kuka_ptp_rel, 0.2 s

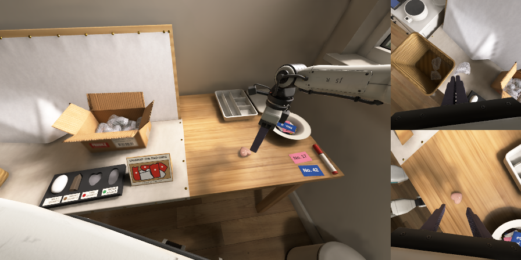R joints 101 15 -124 64 -56 74 -34, 535 -122 79, -16 5 -99, 94 -31 -17, 66. L joints 89 124 -67 98 -96 97 42, 181 713 268, 17 27 -95, 93 -36 7, 3. Torso joints 304. Base. Head 15 48. Camera 146 20 530, 65 17 -74, 26 -97 0

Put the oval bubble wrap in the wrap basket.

R: PTP_REL {A1 2.19, A2 -1.26, A3 -2.08, A4 8.32, A5 -6.19, A6 -7.55, A7 9.30}
L: PTP_REL {A1 -1.13, A2 0.53, A3 0.30, A4 -9.13, A5 -2.77, A6 -0.78, A7 -6.26}
L: GRIP(0.0)
SET_torso({t1 -1.0})
